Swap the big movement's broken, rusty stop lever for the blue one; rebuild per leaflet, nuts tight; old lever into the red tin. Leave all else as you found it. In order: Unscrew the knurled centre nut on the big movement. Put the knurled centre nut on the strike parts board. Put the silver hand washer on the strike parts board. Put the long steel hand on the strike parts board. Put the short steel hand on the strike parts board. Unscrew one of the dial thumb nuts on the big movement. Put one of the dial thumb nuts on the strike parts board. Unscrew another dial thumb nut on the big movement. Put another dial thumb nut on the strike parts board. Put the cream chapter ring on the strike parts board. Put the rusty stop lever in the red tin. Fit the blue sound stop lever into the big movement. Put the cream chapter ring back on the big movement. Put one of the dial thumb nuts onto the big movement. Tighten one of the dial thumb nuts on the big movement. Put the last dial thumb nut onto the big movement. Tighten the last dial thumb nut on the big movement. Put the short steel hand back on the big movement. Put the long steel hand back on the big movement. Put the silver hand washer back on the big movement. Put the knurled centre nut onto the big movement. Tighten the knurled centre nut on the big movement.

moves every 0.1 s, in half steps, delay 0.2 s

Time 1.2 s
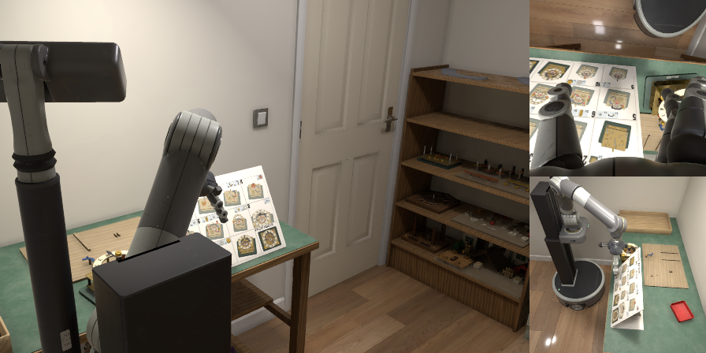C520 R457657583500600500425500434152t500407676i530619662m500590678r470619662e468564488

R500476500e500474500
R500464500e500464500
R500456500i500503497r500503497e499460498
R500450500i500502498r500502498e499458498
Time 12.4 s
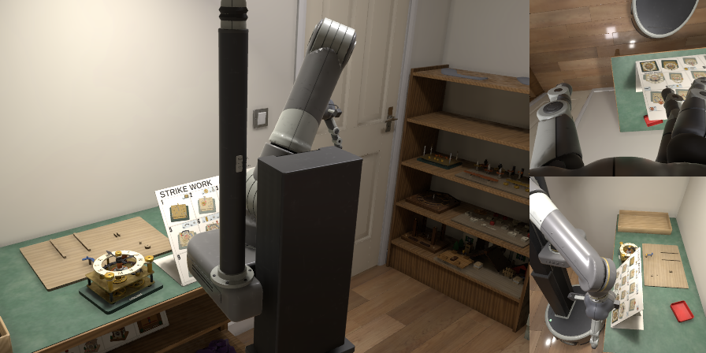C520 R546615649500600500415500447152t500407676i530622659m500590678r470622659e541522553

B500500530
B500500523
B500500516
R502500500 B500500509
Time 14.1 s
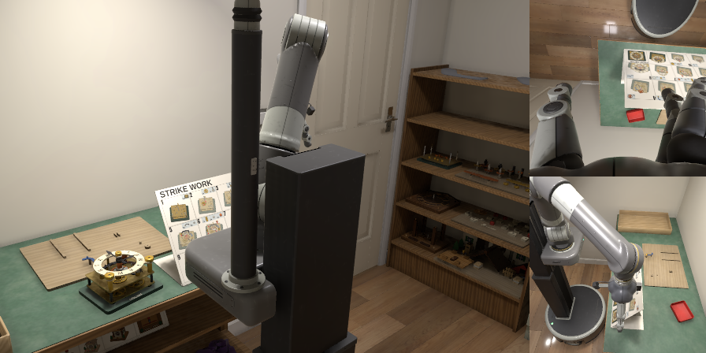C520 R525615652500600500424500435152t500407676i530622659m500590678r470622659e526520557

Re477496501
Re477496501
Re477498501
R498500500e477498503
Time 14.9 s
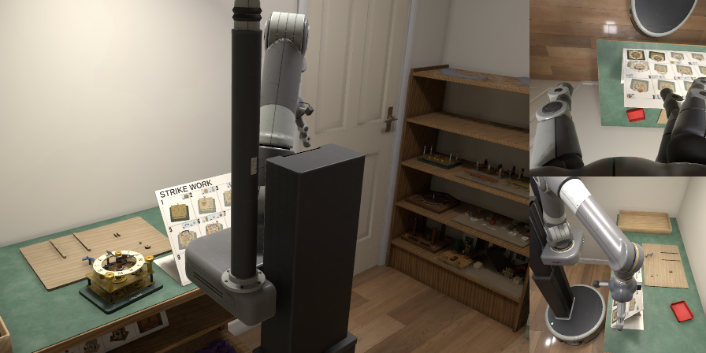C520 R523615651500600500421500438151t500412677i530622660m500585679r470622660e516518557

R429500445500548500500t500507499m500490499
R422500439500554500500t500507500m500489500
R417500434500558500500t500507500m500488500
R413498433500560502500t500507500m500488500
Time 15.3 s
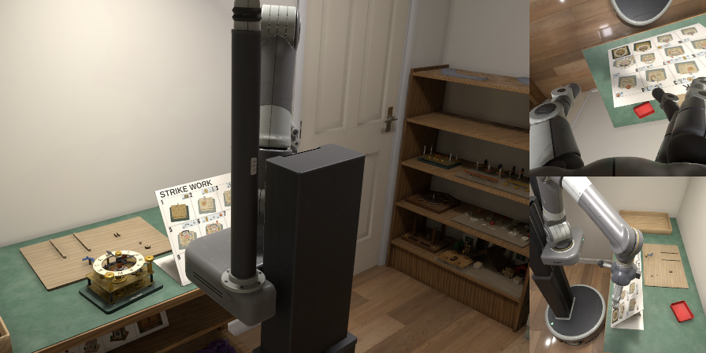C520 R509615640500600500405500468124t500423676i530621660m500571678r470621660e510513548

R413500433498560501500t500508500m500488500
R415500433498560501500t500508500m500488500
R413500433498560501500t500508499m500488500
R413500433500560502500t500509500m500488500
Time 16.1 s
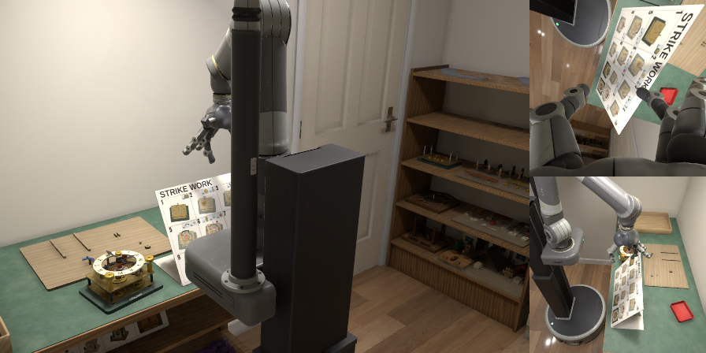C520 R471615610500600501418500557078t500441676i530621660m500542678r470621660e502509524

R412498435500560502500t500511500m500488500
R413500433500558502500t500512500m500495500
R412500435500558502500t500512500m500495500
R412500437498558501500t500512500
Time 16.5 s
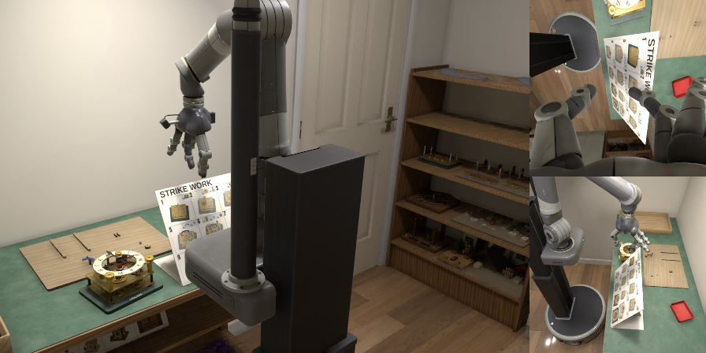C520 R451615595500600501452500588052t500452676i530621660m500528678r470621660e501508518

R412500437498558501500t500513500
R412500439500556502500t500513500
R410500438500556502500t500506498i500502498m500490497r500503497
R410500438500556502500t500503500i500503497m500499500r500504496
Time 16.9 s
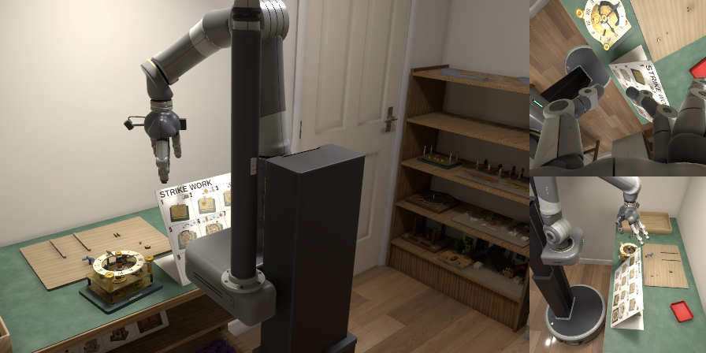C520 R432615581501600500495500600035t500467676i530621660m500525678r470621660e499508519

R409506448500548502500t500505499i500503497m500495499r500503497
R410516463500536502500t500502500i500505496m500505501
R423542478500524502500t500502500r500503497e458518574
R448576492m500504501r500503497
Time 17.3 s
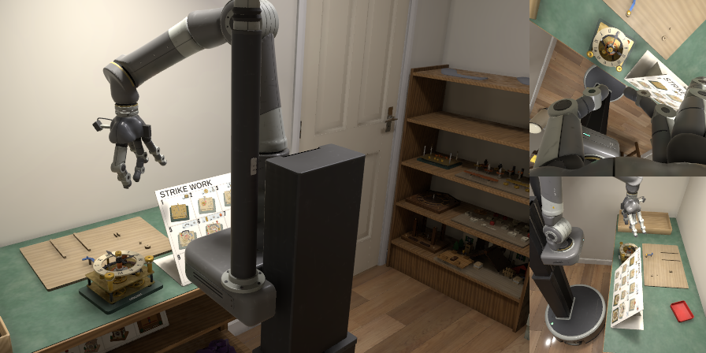C520 R412616569501600501533499594024t500473675i530620661m500520677r470620661e494509526

R475600502i500501499
R489608502r500503497
R496606501r500503497
R500600502r500503497
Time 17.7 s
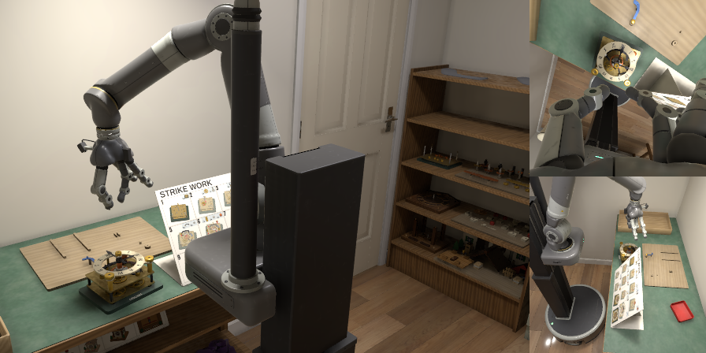C520 R401633567501600500540499592027t500474676i530625657m500524678r470618663e484514542

R501588502
R503574503r500505496
R504552501
R502524500500500502500
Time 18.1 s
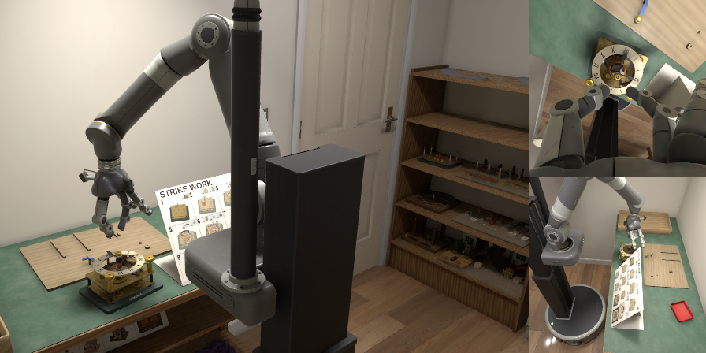C520 R401654567501600500540500592027t500474676i530625657m500524678r470616665e475520553

Rr500505496
Rr500505496
R502500500
R502506500500518500500
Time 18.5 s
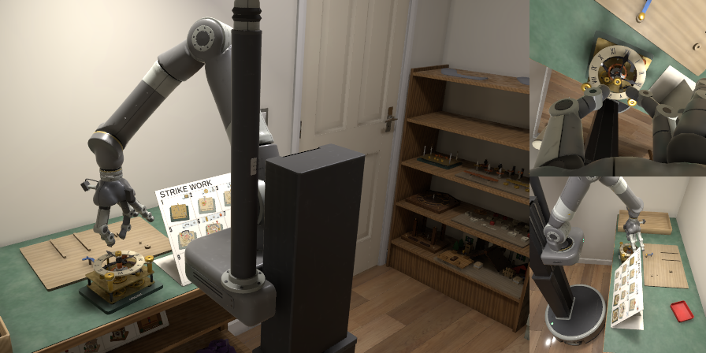C520 R401659567500600500540500592027t500474676i530625657m500524678r470622660e472523555

R502514500500554500500r500502498e491502496
R502520499500582500500e484502490
R502524499502590500500e479502485
R502524499502590500500
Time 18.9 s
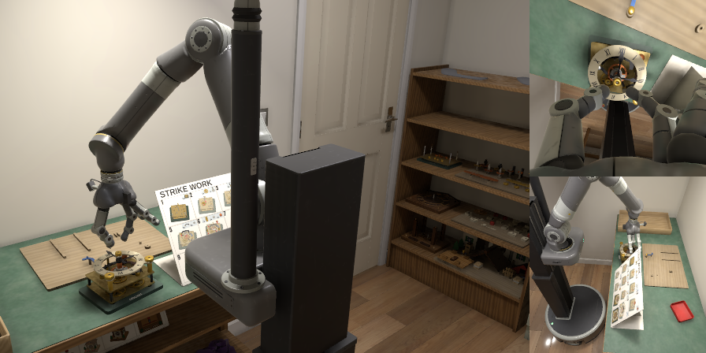C520 R401661567500600500564500577027t500474676i530625657m500524678r470623659e471523555

R502524499500592500500
R502524499500574500500
R502528500502538500500
R500524500
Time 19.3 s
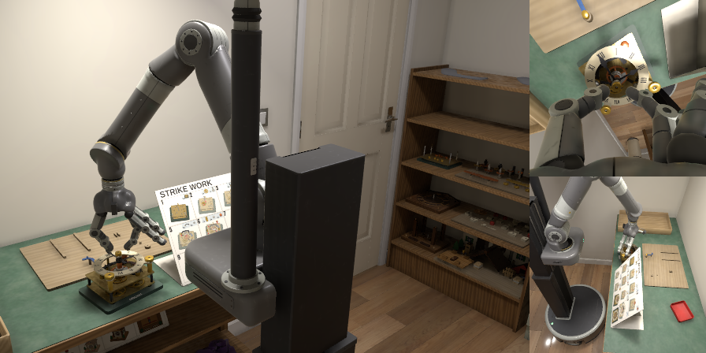C520 R401667567500600500598500519027t500474676i530625657m500524678r470623659e466524552

R500512500500500500500
hold
hold
hold
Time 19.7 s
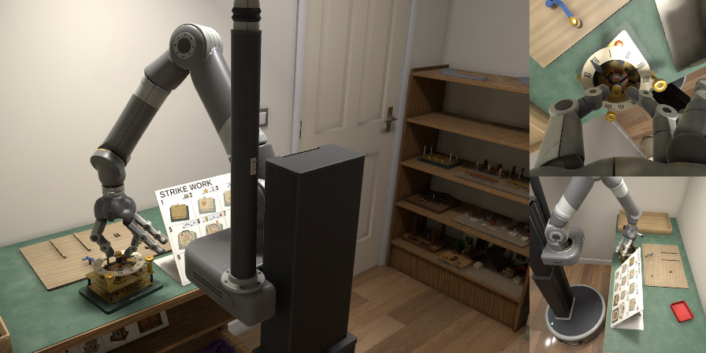C520 R401671567500600500600500509027t500474676i530625657m500524678r470623659e462525551

Rt500504500m500495500r500502498
hold
Rt500504500m500495500
Rt500504500m500495500
Rt500499500m500495500
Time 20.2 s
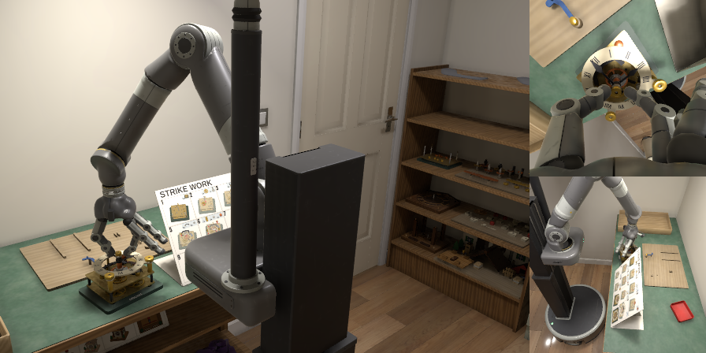C520 R402671567500600500600500509020t500477676i530625657m500520678r470622659e463525551

Rm500495500
Rm500495500
Rt500510497i500498502m500487494r500501499
Rt500521492i500494505m500472485r500498502
Rt500529486i500493506m500460474r500494505
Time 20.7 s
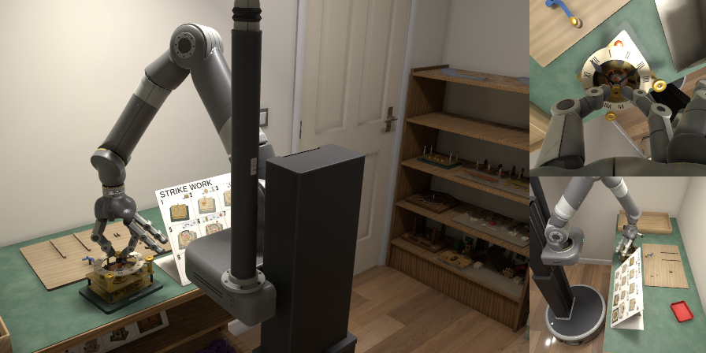C520 R402671567500600500600500509015t500476676i530625657m500515679r470622659e463525551

R500498500500480502500t500528487i500492506m500461476r500492506
R500498500500440502500i500492506m500460476r500492506
R500498500500408500500i500492506r500494504e516506530
R500498500500398500500i500492505r500498501
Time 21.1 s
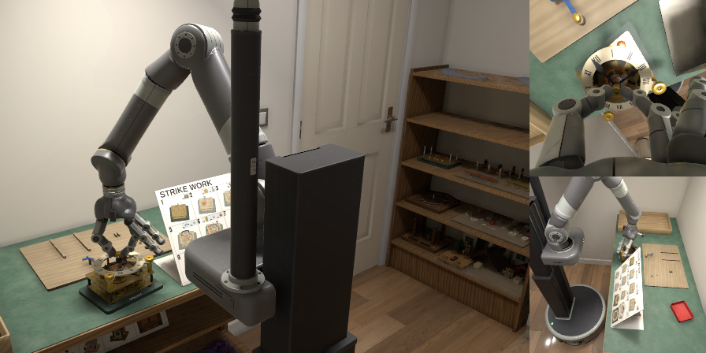C520 R402671567500600500598500522010t500480675i530616664m500513677r470613667e463525552

R500498500500396500500i500492505
R500498498500396500500i500492505r500503498
R500498498500398500500i500492505e517510535
R500498498500398500500
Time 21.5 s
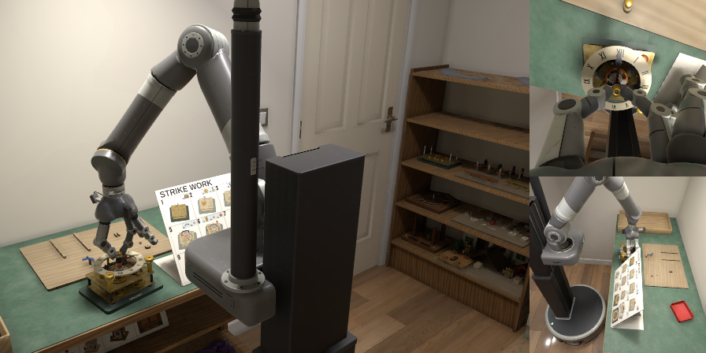C520 R401671567500600501553500585010t500480675i530607670m500513677r470604673e466527558

R502498499500398500500
R502498499500398498500
R502498499499398498500e516518537
R502498499498398500500
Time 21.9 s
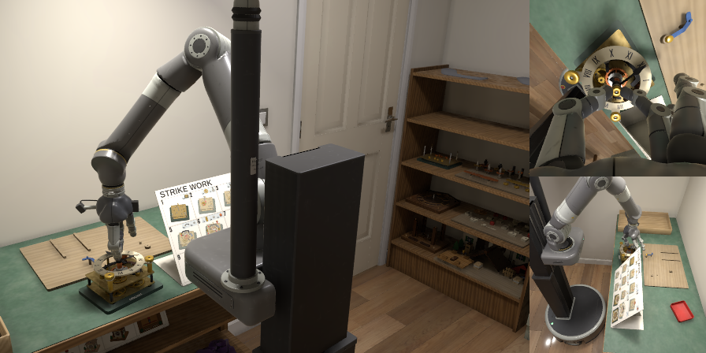C520 R401671567499600501477499597010t500480675i530600675m500514677r470605672e469529565

R502498499498398500500
R502498499500398498500
R504500499500398498500e513518532
R504500499500396498500
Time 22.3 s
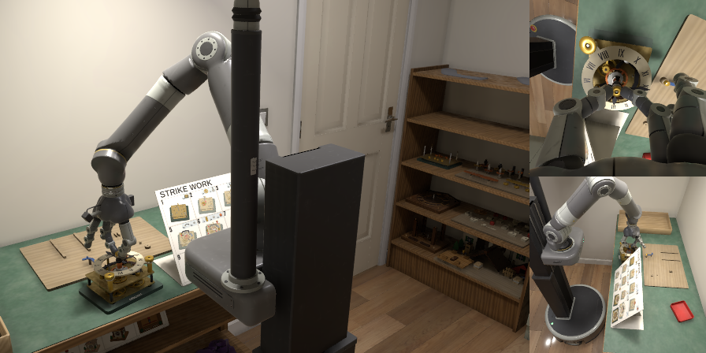C520 R400671567499600500414499552010t500480675i530600675m500514678r470606672e472533572

R504498499500396498500
R504500499500398498500
R504500499499400498500e514520528
R504498501499400498500
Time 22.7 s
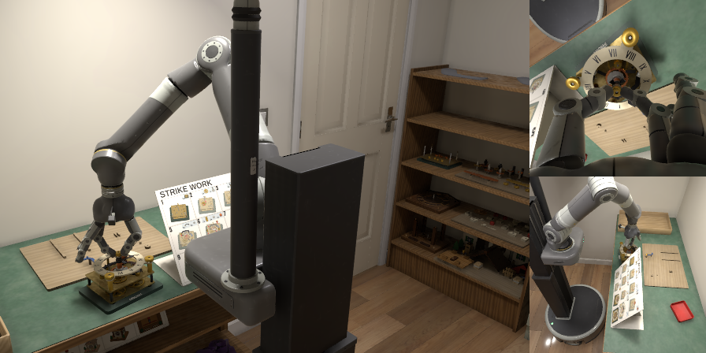C520 R400671566499600501403500474010t500480675i530600675m500514678r470606672e474536578

R504500501500402500500
R504500499502402500500e510516521
R504498499502402499500
R504500501500402498500
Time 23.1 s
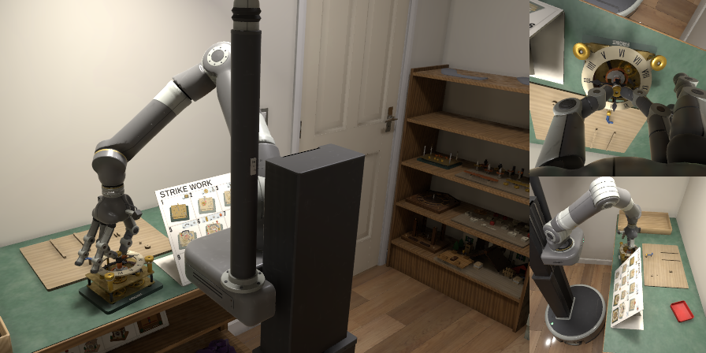C520 R401671566499600500449499414010t500480675i530600675m500514678r470606672e477540583

R504500501500402498500
R504500501500402500500e509516516
R502500500500410500500
R502498499502446500500
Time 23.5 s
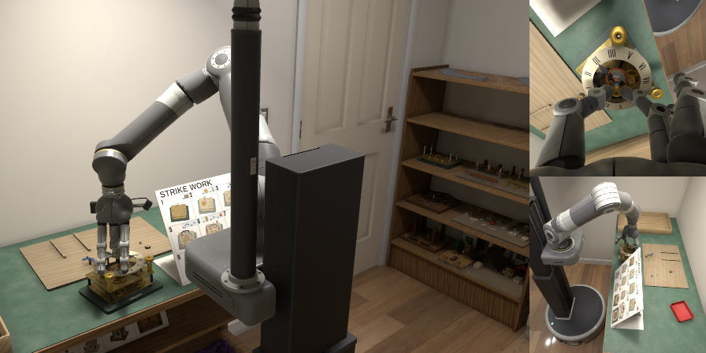C520 R401671566500600500523500403010t500480675i530600675m500514678r470606672e479544587

R502500499502482500500
hold
hold
R500498500500504500500t500520491m500468483r500502499
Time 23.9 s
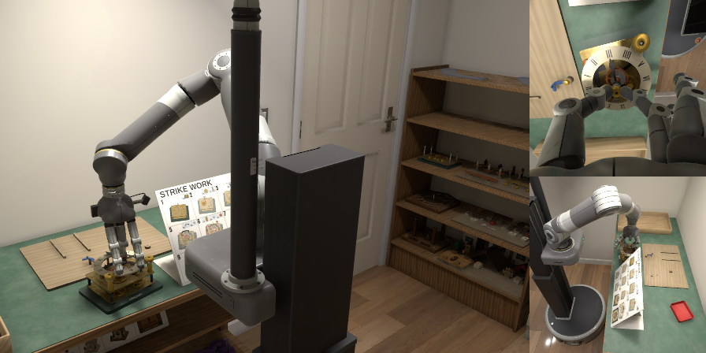C520 R401671566499600500554500416010t500480675i530600675m500514677r470606672e480545589

R498498500500508500500t500507498m500488496r500501500
R498496500500522500500t500499500m500501500
R498496500500542500500t500498500m500502500
R499498498500572500500t500497499m500502499e481462459
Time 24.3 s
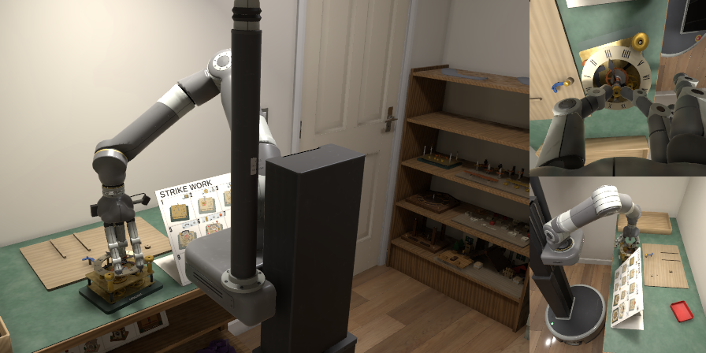C520 R401670566500600500550500413012t500479675i530600675m500515678r470607671e480545589

R499500498500596500500t500496499m500503499e466438424
R498498500502604500500t500495500i500512493m500507500r500509494
R498496501500604500500i500515491r500507495
R501498504498602500500t500499501i500513491r500513490
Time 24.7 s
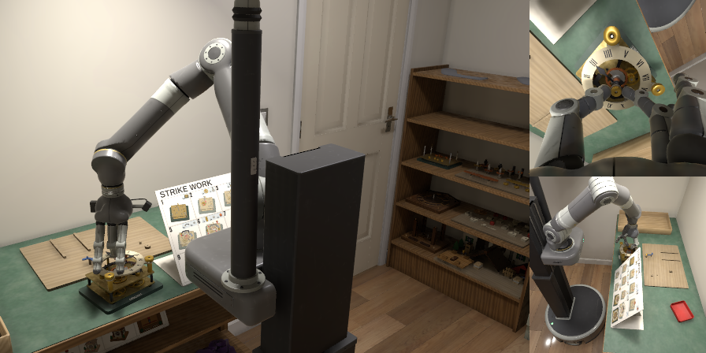C520 R401670566500600500493500400019t500475675i530600675m500518678r470605672e475538580

R501500502500602500500t500501501i500509493r500508494
R499500498500604500500i500508493r500508494
R498500500500606500500i500510492
R501500502500606500500r500505496
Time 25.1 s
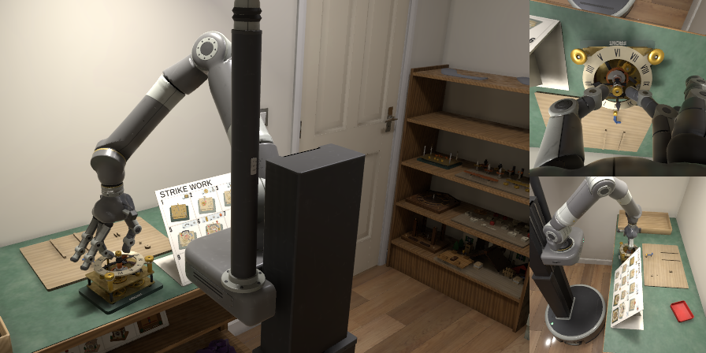C520 R401670566500600500423500436027t500474676i530616664m500524678r470615666e472533572

R501498502500606502500r500505495
R500498500500606502500r500505495
R500500500500606500500r500505496
R500500502500606500500r500503497
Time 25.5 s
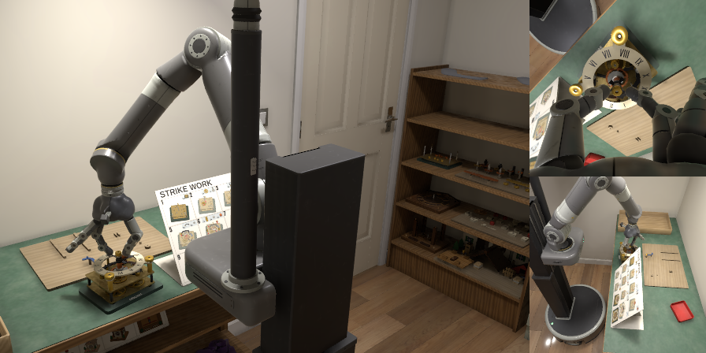C520 R401670567500600500401500513026t500474676i530625657m500524678r470619662e469529564

R500500502500608500500r500503497e489492475
R502500500500608500500r500505496
R502500500500606502500r500503497
R502498500500606502500
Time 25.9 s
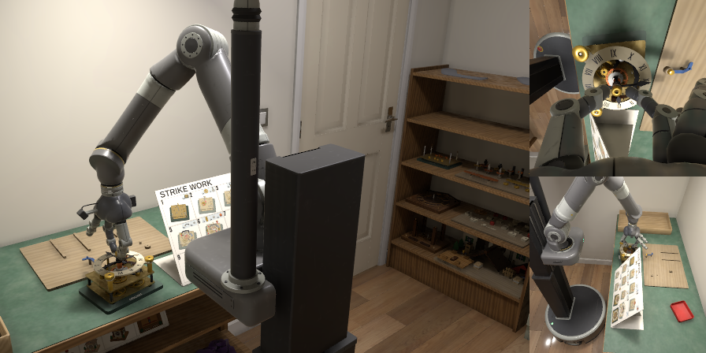C520 R401670567500600500444500583026t500474676i530625657m500524678r470618663e465527558

R502498499500606500500r500505496
R502500500500606500500r500503497
R500500500500606500500
R500500498500608500500r500505496
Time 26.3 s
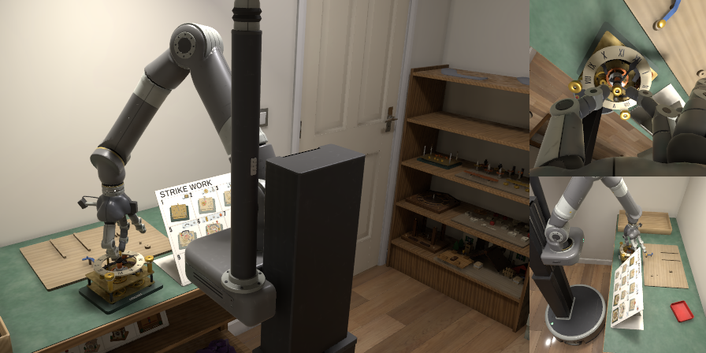C520 R401670567500600500523500597026t500474676i530625657m500524678r470619662e463525551

R502500499500608500500r500507494e489496475
R502502499500606500500
R502502500500602500500
R498500500500570500500r500503497
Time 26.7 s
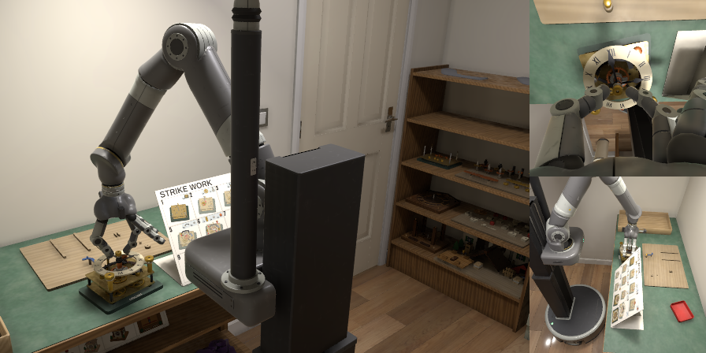C520 R401670567500600500588500548026t500474676i530625657m500524678r470621660e460524544

R498500500502526500500r500503497
hold
R502500500500498500500r500504496
hold
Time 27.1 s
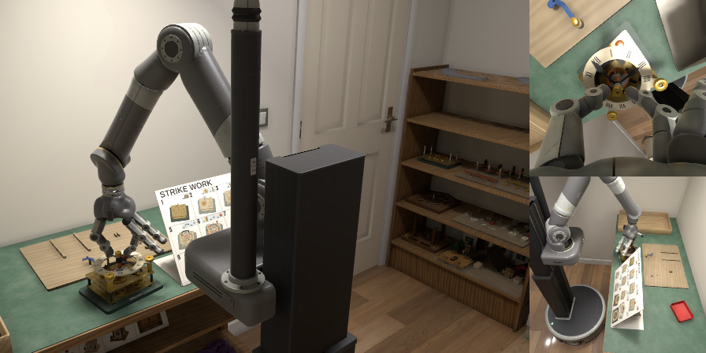C520 R401670567500600500600500508026t500474676i530625657m500524678r470622659e457524540

Rt500503500m500497500r500503497
Rt500505500m500495500
Rt500505500m500495500
Rt500505500m500495500r500503497
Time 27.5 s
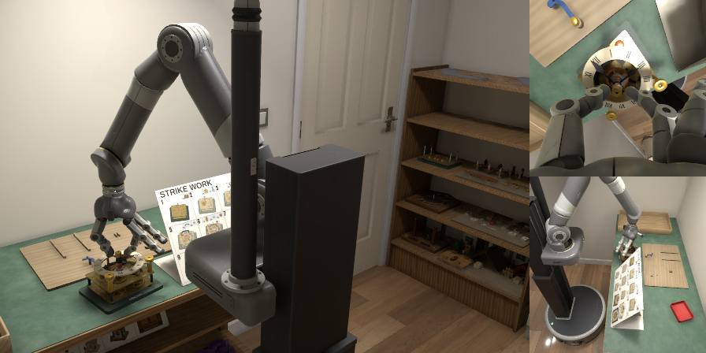C520 R401670567500600500600500509023t500476676i530625657m500522678r470622660e458524540

Rt500501500m500495500
Rm500495500
Rt500503499m500497499
Rt500507498i500498502m500492497r500501499
Rt500511496i500493506m500488494r500497502
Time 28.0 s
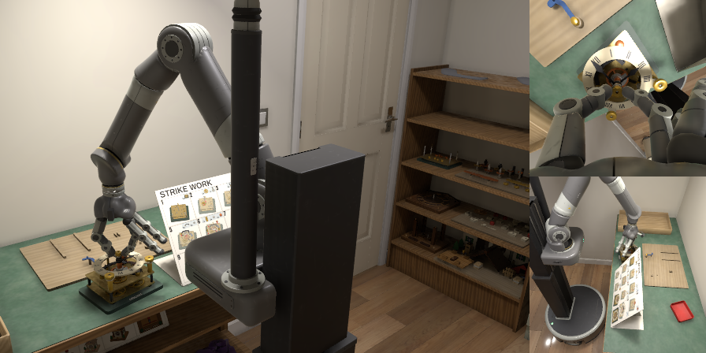C520 R401670567500600500600500509015t500478676i530625657m500517679r470621660e458524540

Rt500511496i500491508m500486494r500494505
R500500500500498500500t500511496i500491507m500486494r500493505
R500500500500464500500i500491506r500495503
R500500500500422500500i500494505r500496503
R500498502500402500500i500498501r500493504
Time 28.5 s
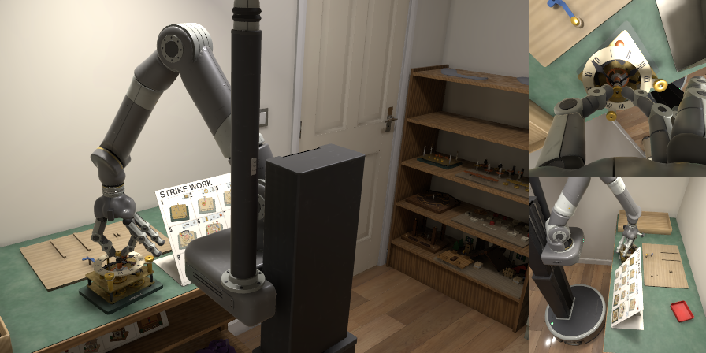C520 R401670567500600500600500510012t500480676i530616665m500516678r470613667e457524540

R500498502500396500500e517502535
R500500500500396500500i500498501r500496502
R500500502500398500500i500495503r500495502
R500500502500398500500i500494503r500494503
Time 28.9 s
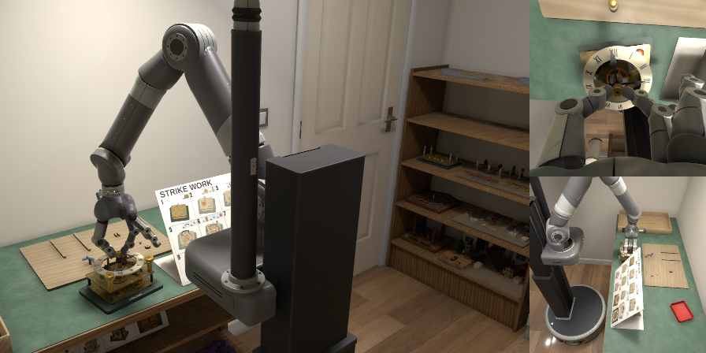C520 R401670567500600500570500571012t500481676i530608670m500516678r470605672e460525546

R500500500500398500500
R500500500500398500500i500496502r500494503
R500500500500398500500i500495502e515508534
R498500500500398500500
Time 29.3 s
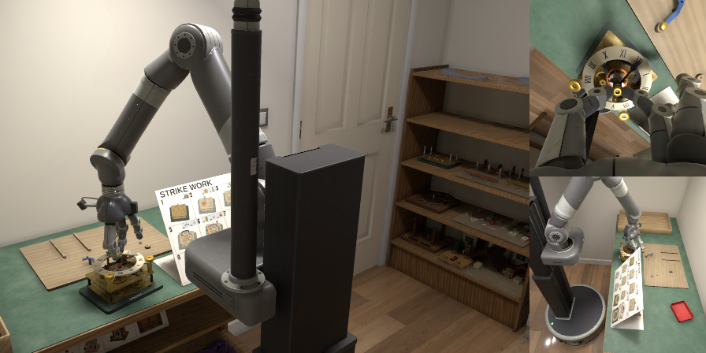C520 R401670567500600500499500600012t500481676i530602673m500516678r470599674e463525552

R498500500500398500500i500496502
R498500500500396500500i500497501
R498500500500396498500
R498500500500398498500
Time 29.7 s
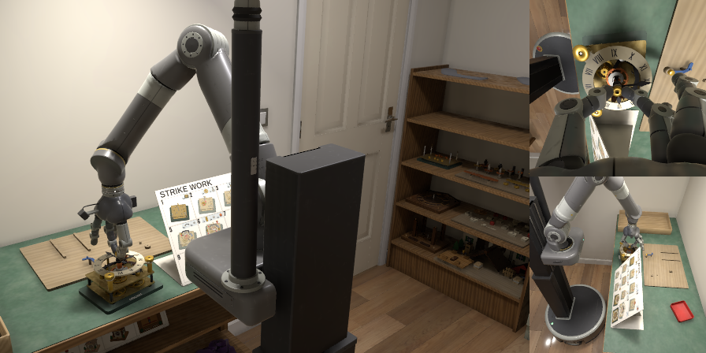C520 R401670567499600500428499569012t500480676i530597675m500516678r470595676e466527559

R498500500500398500500e516516537
R499500498500398500500
R499500498500398500500
R499502498500398500500
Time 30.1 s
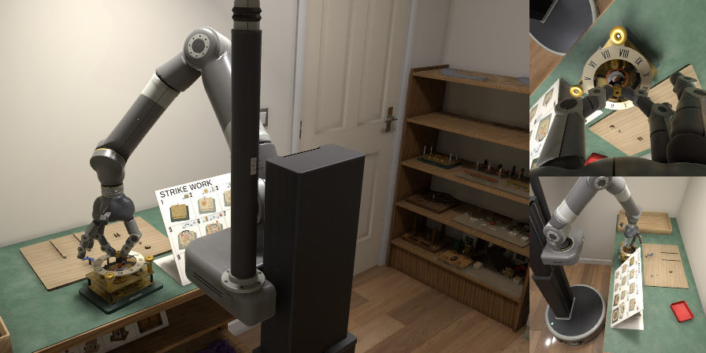C520 R401670566500600500400500496012t500480676i530595676m500516678r470595676e469530566

R500500498500396500500
R500500498500396500500
R500502498500398498500
R500500498500398498500e511520531
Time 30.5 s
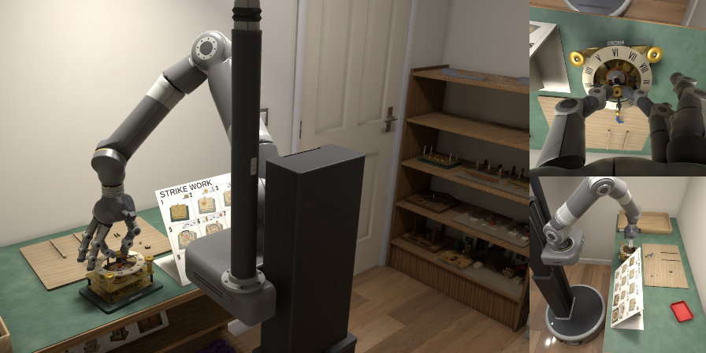C520 R401670566499600500433500425012t500480676i530595676m500516678r470595676e472533572

R500500498500398500500
R500502498500398500500
R500500498500402500500
R500502498500432500500
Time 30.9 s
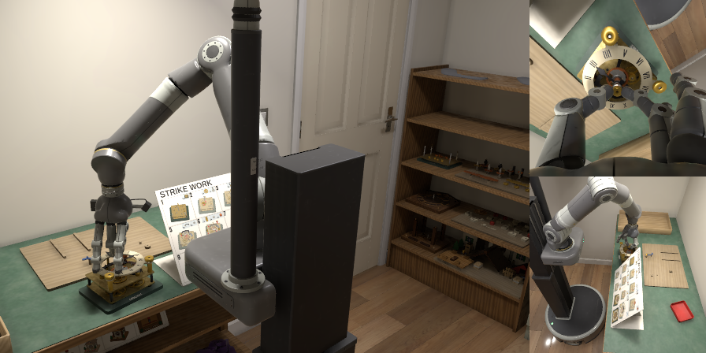C520 R401670566500600500507500400012t500480676i530595676m500516678r470595676e475537578

R500502498500474500500
R500500498500496500500
hold
Rt500509497m500488496
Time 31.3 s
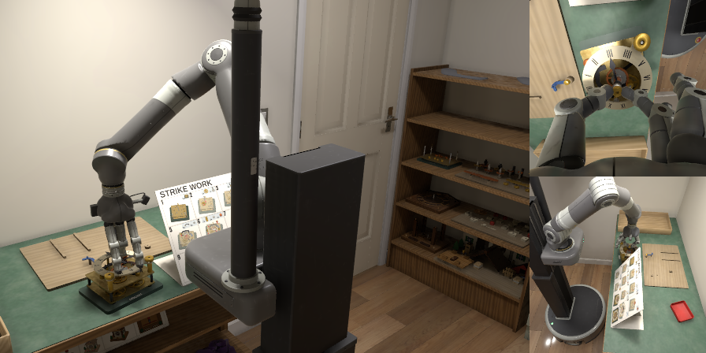C520 R401670566500600500554500416012t500480676i530595676m500516678r470595676e476539581

R500500498500502500500t500504498m500494498
R500500498500504500500t500499500m500501500
R500498498500518500500t500498500m500502500
R500498498500536500500t500497500m500503500
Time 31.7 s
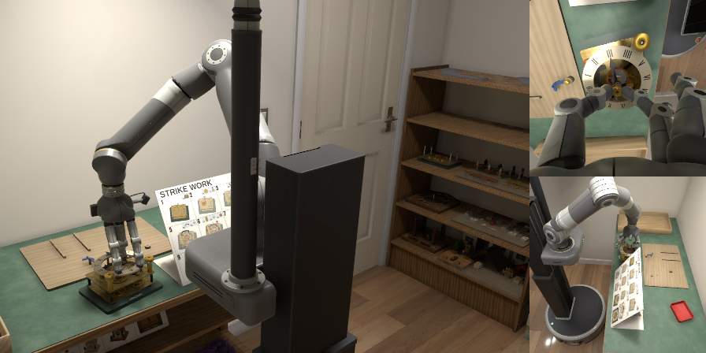C520 R401670566500600500554500416013t500480676i530595676m500516678r470595676e477539581

R500500498500560500500t500497500m500504500e488482473
R500500500500586500500t500496500i500511494m500505500r500511494
R498498501500600500500i500520489r500517491
R500498502498602500500i500520488r500522486
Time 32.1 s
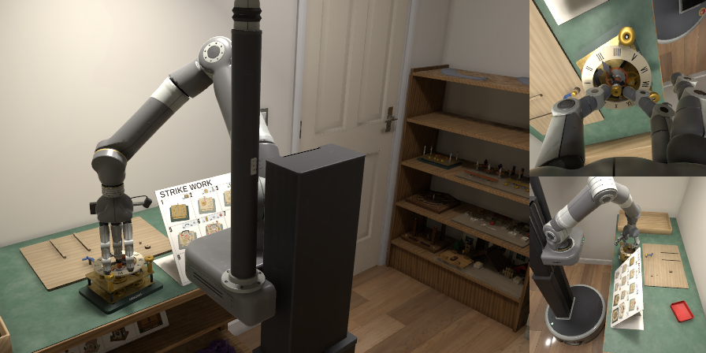C520 R401670566500600500520500402020t500476676i530595676m500520678r470595676e475537578

R500498502498604500500t500500499i500514491r500516489
R500500502500606500500i500511492m500501500r500512491
R500500500500606500500i500508493r500507494
R500500500500606500500i500505495r500504496
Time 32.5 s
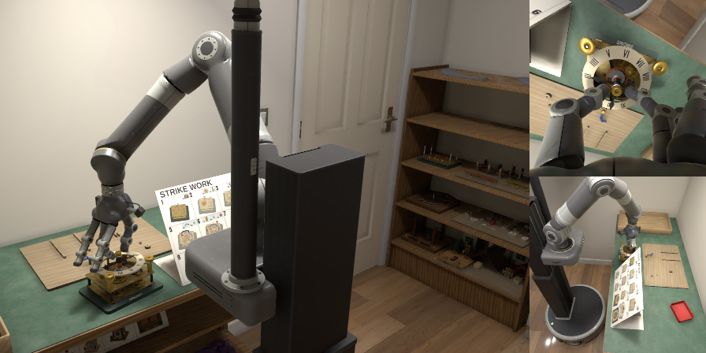C520 R401670566500600500443500418025t500474676i530617663m500523678r470618662e472532571

R500498500500606500500i500503497r500503497
R500498502500608500500r500503497
R500500500500606500500
R500500500500606500500
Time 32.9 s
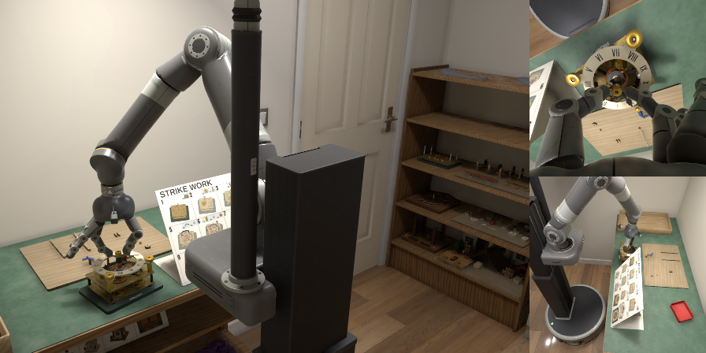C520 R400670566500600500401500486026t500475675i530624657m500523678r470621660e469529564

R501500502500608500500r500503497
R501500502500606502500
R500498500500606502500r500503497
R502498499500606500500r500503497e489494475
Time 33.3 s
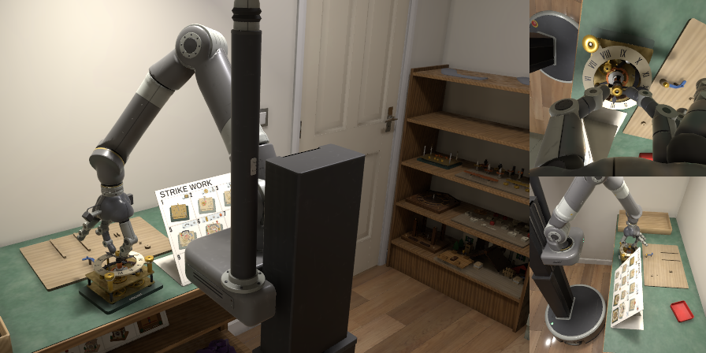C520 R401670567500600500424500564026t500474675i530625657m500523678r470619662e465527557

R502500500500606500500r500506495
R501500502500606500500r500507494
R500500500500606500500r500507493
R500500498500606500500r500503497
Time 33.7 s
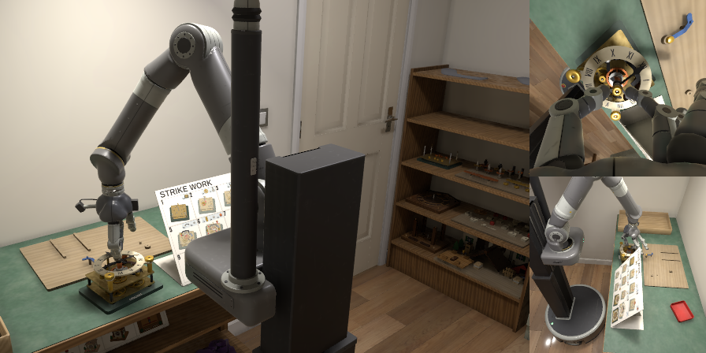C520 R401670567500600500496500600026t500474675i530625657m500523678r470620661e462525551

R502500499500608500500r500502498
R502500499500608500500r500503498
R500502498500606500500r500504496
R500502500500606500500r500502498
